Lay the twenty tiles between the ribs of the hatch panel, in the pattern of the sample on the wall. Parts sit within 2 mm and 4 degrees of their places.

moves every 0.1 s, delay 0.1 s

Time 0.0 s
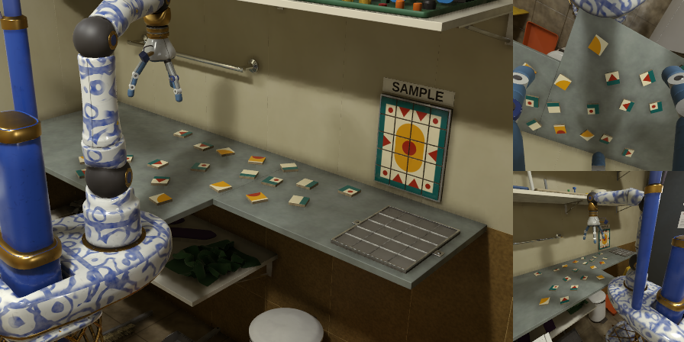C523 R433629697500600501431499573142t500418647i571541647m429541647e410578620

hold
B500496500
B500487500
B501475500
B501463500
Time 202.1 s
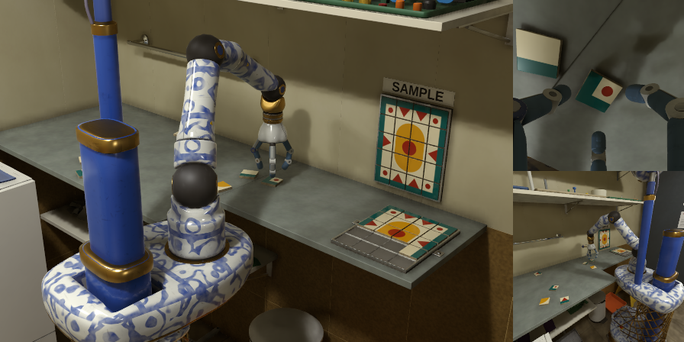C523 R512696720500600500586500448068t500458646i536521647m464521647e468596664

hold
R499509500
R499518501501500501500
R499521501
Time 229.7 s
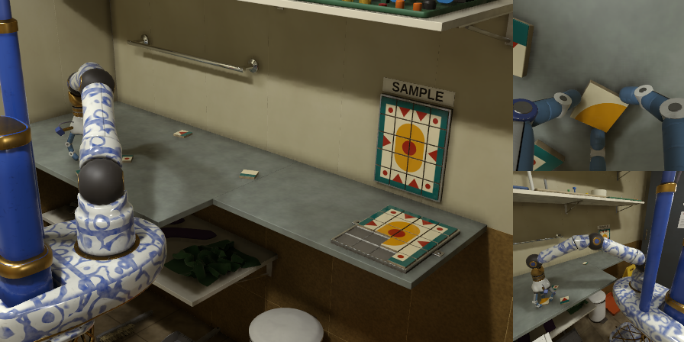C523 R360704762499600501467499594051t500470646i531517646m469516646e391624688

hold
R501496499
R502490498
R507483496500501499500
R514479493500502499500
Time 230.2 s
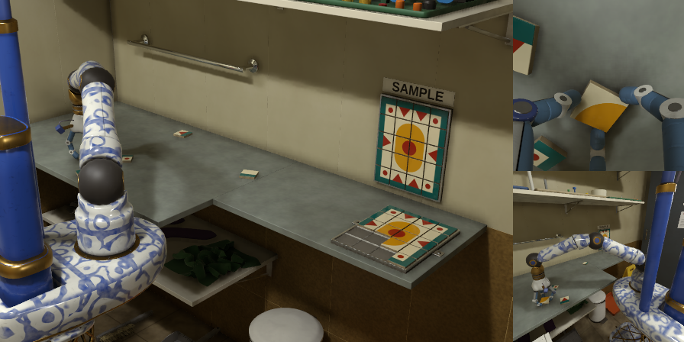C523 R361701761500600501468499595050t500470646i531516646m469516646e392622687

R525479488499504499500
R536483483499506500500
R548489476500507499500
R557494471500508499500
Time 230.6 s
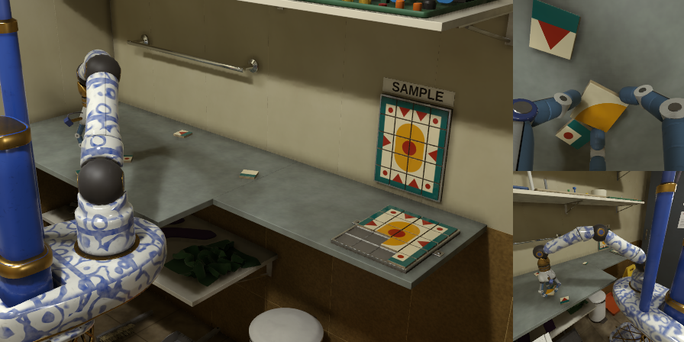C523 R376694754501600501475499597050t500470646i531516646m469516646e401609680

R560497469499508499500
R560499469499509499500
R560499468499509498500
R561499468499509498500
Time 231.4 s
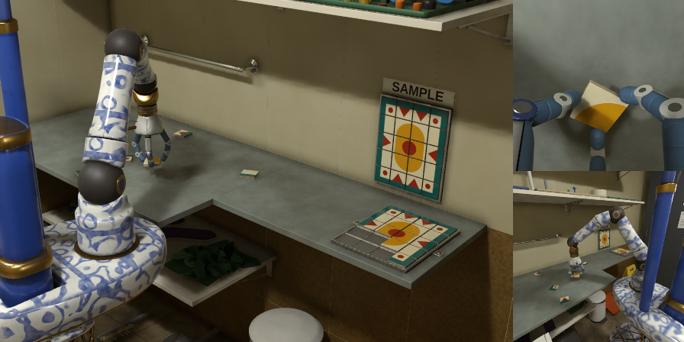C523 R425694728504600501500499600050t500470646i531516646m469516646e419590658

R559500467499508499500
R559500467499509499500
R558499467500509498500
R558499466500509498500
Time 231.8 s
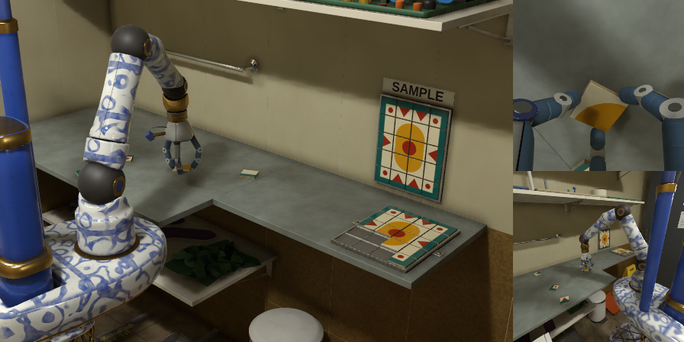C523 R450694715506600501512498599050t500470646i531516646m469516646e425587650

R558499465500509498500
R559500465500509498500
R558500465500509498500
R557500465500509499500i489497497m511497497
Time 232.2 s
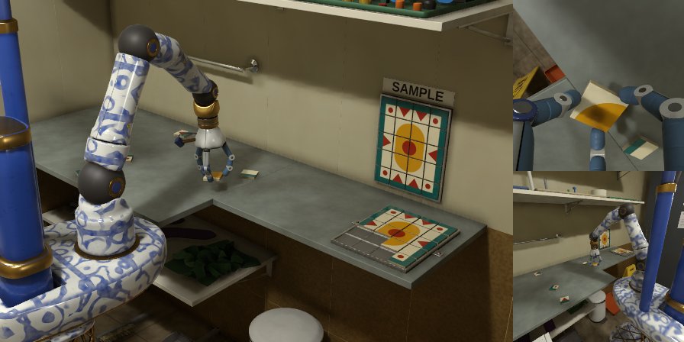C523 R475694700508600501525497597050t500470646i531516646m469516646e431587644

R557500465501508499500
R558500464501509498500
R556500464501509498500
R556500463500509498500
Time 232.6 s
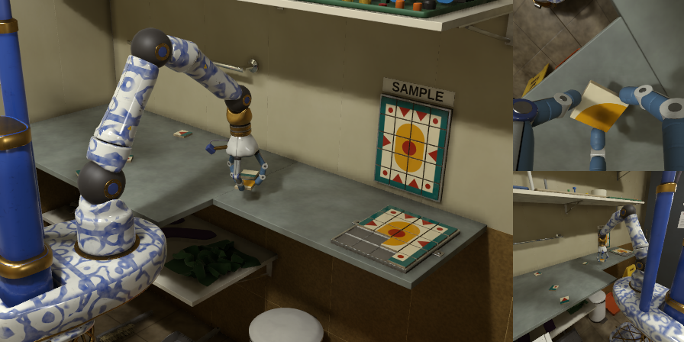C523 R498694685509600501537496593050t500470646i531517646m469517646e440589641

R557500463500509498500
R557500463501509498500
R556500463501508498500
R556500462501508498500
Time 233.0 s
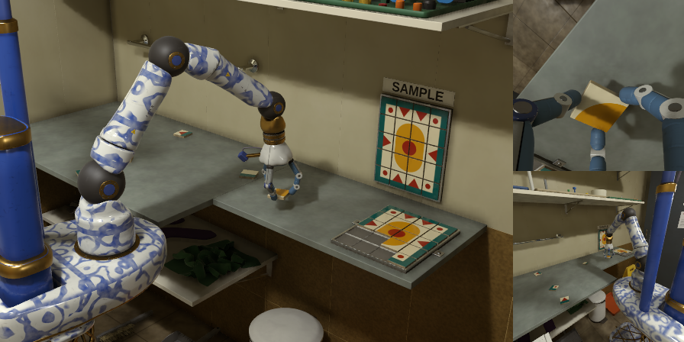C523 R522694670511599501548494588050t500470646i531517646m469517646e451594639

R555500462501509498500
R556500461501509498500
R555500461501509498500
R554500462501509497500
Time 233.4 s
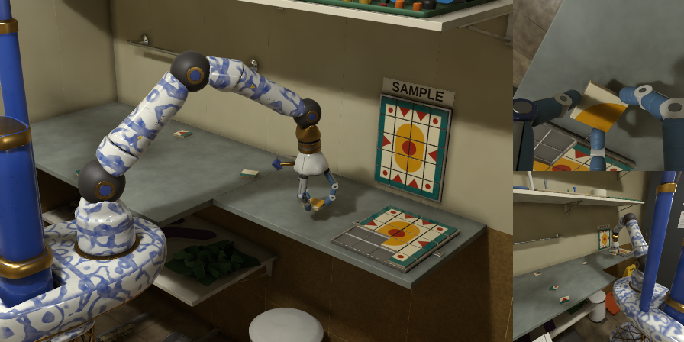C523 R545694654512599501559492581050t500470646i531517646m469517646e465603634

R546500467501507497500
R537500474501506498500
R526500482501504499500
R516500489500503499500
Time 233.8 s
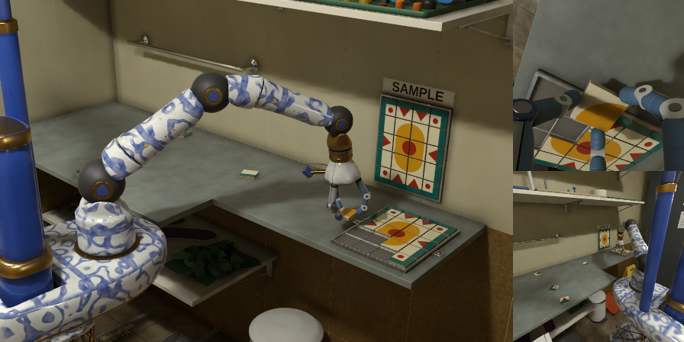C523 R561694642513599501565490575050t500470646i531517646m469517646e475613630

R508500495
hold
R500500500500500499500
hold
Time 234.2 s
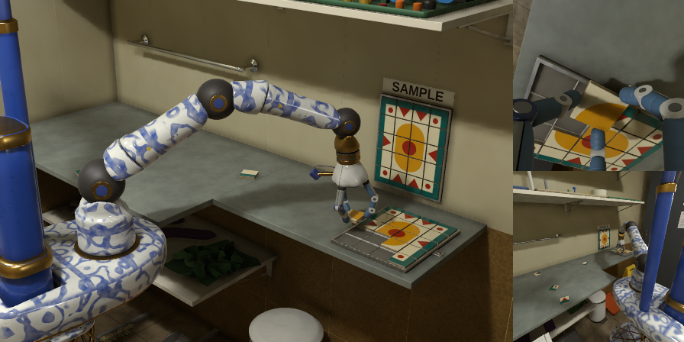C523 R564694641515599501566490574050t500470646i531517646m469517646e476615630

hold
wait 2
B500497500
B501486500
B503472500
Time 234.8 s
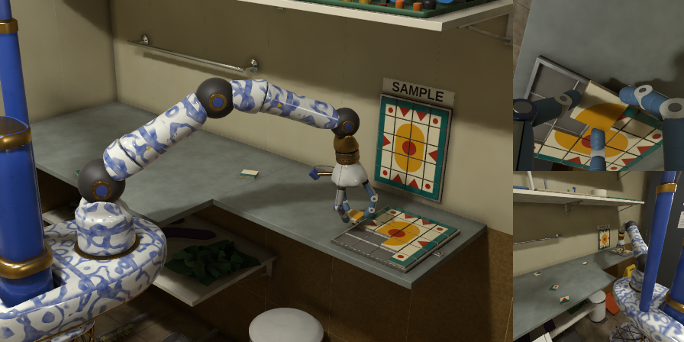C523 R564694641515599501566490574050t500470646i531517646m469517646e477614628

B504462499
B504460499
B503466500
B502478500
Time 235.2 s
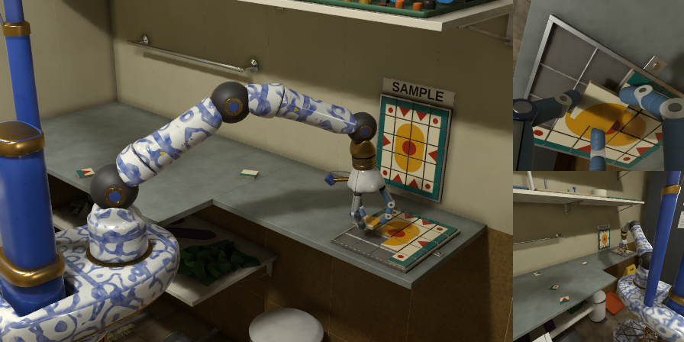C523 R576694630515599501566490574050t500470646i531517646m469517646e489614618

hold
hold
hold
hold
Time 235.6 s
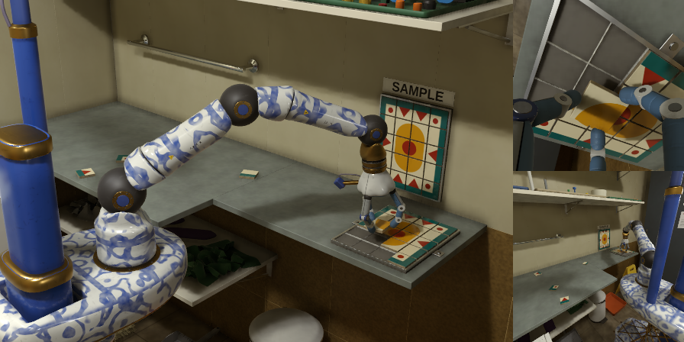C523 R578694628515599501566490574050t500470646i531517646m469517646e491614617

R499508498501499501500
R498515497503499502500
R499517498
R500513500t500503499i488497497
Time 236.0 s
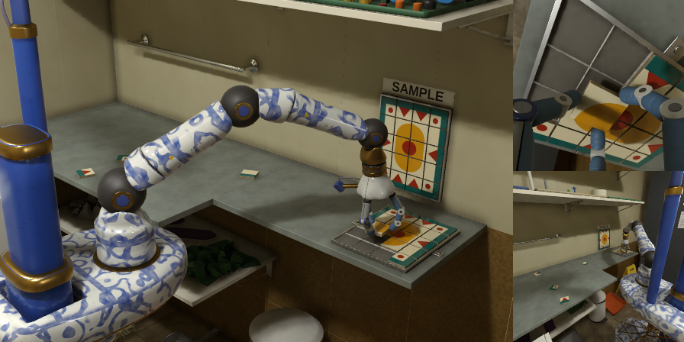C523 R578698627513599503566489574050t500470646i531517646m469517646e492616615

R499509500
R499507500
R498503500
R496501500t500502499i491498498m509498498
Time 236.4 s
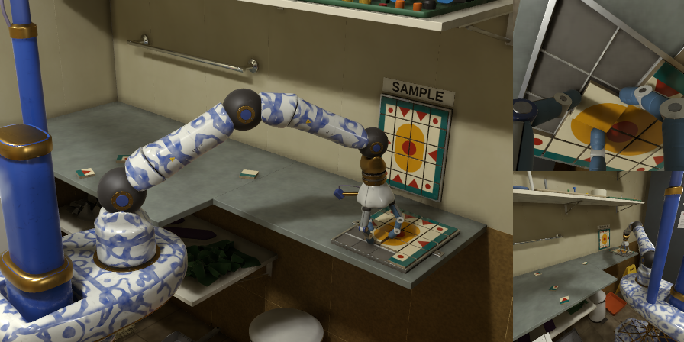C523 R578702627513599503566489574051t500470646i530517646m469517646e492616615

Rt500501500i497499500m503499500
Rt500499500i501500500m500500501
Rt500498500i501500500m499500500
Rt500497500i502501500
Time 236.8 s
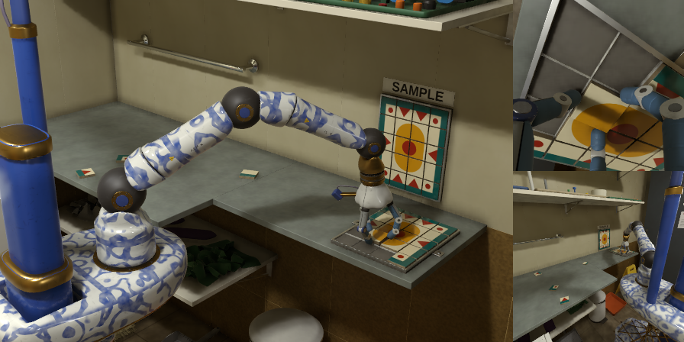C523 R577702627514599503566489575053t500469646i532518647m468518646e492616615

Rt500497500i502501500m498501500
Rt500493500i504503499m495503500
Rt500493501i503502500m494504501
Ri501501500m494504501
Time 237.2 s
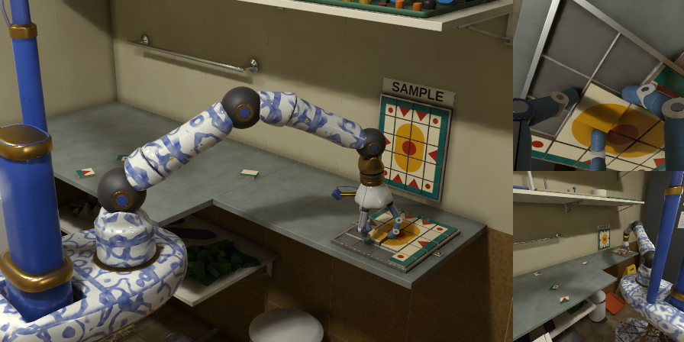C523 R577702627513599503566489575060t500464646i534519646m466519646e492616615

Rm495504501
Rt500498500
hold
Rt500498500
hold
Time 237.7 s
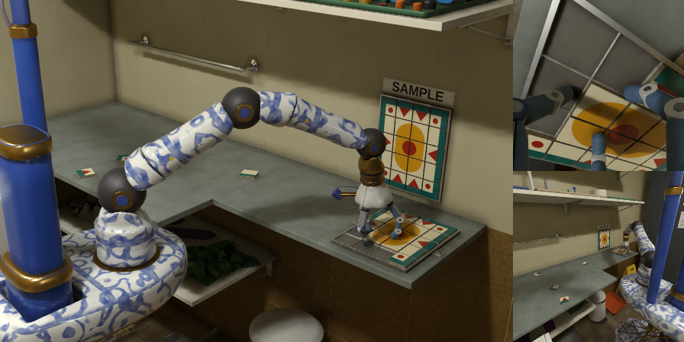C523 R577702627513599503566489574067t500460646i535520647m462522647e492616615

hold
R500496500t500497500i501501500
R499492501500499500500t500496500m499501500
R496487506500497500500t500498500m501499500
R490485512499493500500t500500501i501501500m502498500
R483486522498488500500t500501500m503498500
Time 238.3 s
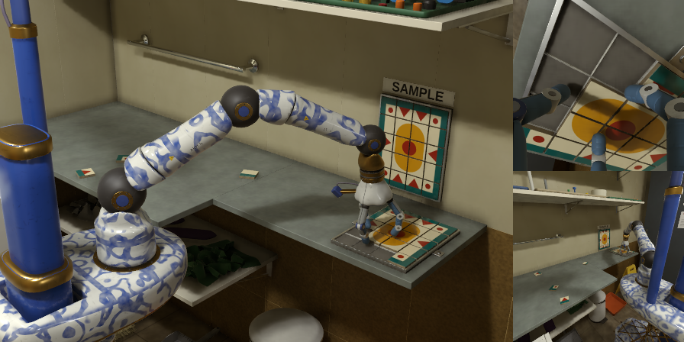C523 R576698629513599503564489576070t500457646i536520647m461523647e490613616

R476488531498483501500
R469492541497478502500
R463496548496474502500
R460499552496472501500
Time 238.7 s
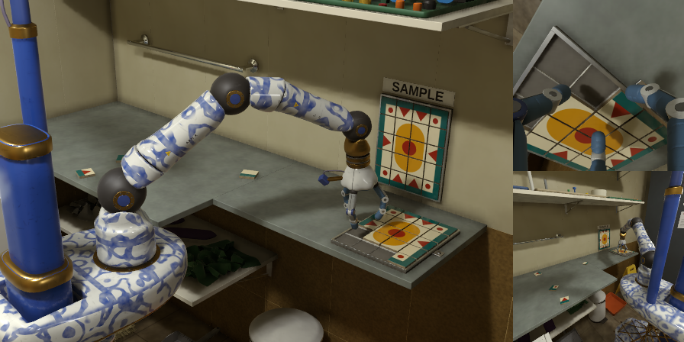C523 R565694642511599503541493591068t500458646i536521647m463521647e482606621

R460499553497472502500
R460499553497472502500
R460500552497471502500
R460500552497471502500
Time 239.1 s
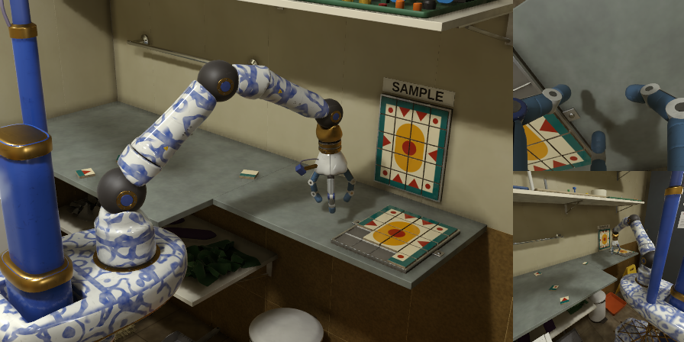C523 R548694664509600502501498600068t500458646i536521647m464521647e475602628

R460500552498472502500
R460500553498472502500
R460500552498472502500
R460500552498471502500
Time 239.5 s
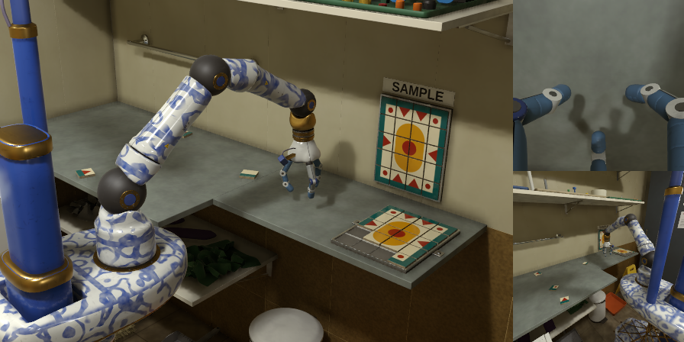C523 R531694686507600501461501592068t500458646i536521647m464521647e471602636

R460500552498471502500
R460500552499472502500
R460500552499472503500
R461501552499472502500
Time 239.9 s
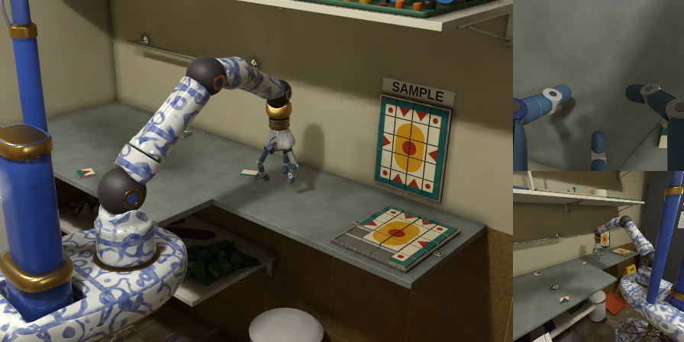C523 R514694708504600500427502568068t500458646i536521647m464521647e469607646

R461502551500472502500
R466503544500476502500
R473503535500481502500
R481503524500487501500
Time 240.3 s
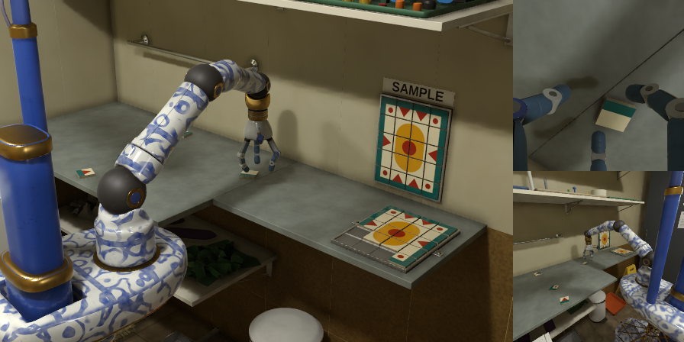C523 R499695727501600499407501537068t500458646i536521647m464521647e466615657

R488502515501491500500
R494501507
hold
hold
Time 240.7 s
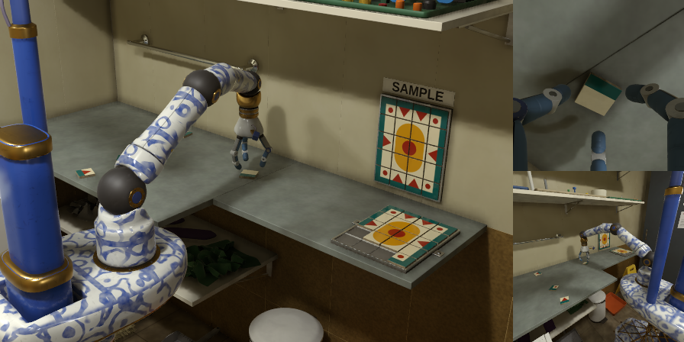C523 R494696733500600500404500527068t500458646i536521647m464521647e465617659

hold
R502508500500500501500
R503516500
R503519500
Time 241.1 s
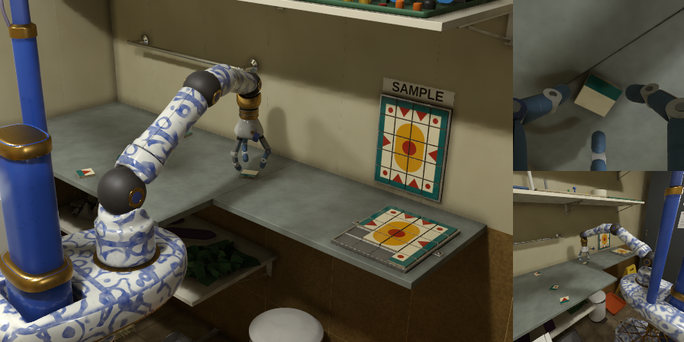C523 R495699733499600500404499527068t500458646i536521647m464521647e466619660

R501517499501500500500
R500513500
R500509500
hold
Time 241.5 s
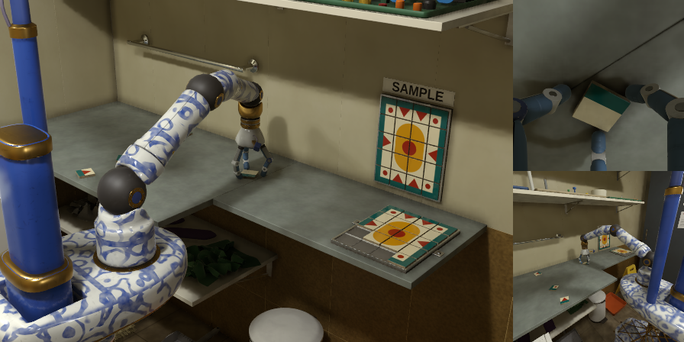C523 R496704733499600501404499527068t500458646i536521647m464521647e467620660

hold
hold
Rt500505500i495497500m505497500
Rt500511500i490495500m510494500
Rt500512500i490494500
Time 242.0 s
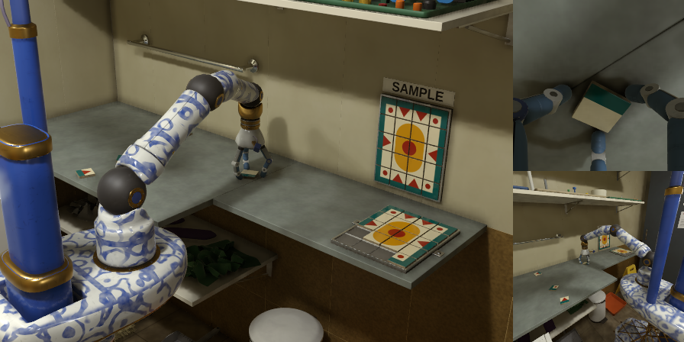C523 R495704733499600501404499527061t500462646i533519647m466519647e467620660

R500502499t500512500i490494500m511494500
Rt500503500i498499499m502499499
Rt500501499i494497498m507497498
Rt500504498i490494497m512494496
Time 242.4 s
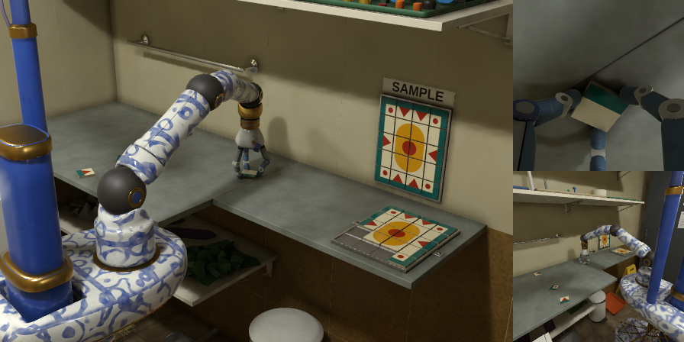C523 R495704733499600501404499527052t500470647i531518647m468518647e467620660

Rt500504498i489494497
hold
Rm511495497
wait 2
R501496500
R501490499
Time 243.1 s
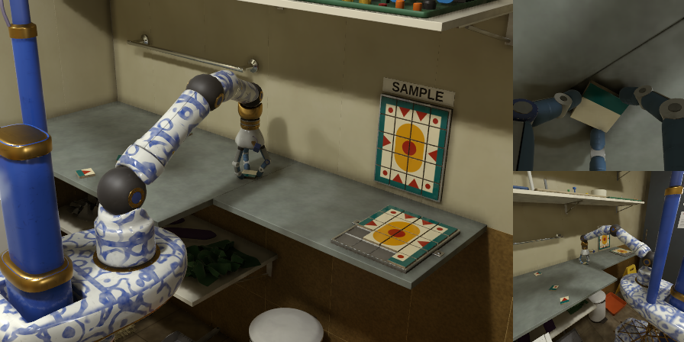C523 R495704733499600501404499527050t500470646i530516646m469516646e467620660

R504483494500503500500i490496497m511496497
R509479487500508499500
R517479478500514499500
R524482469500519499500
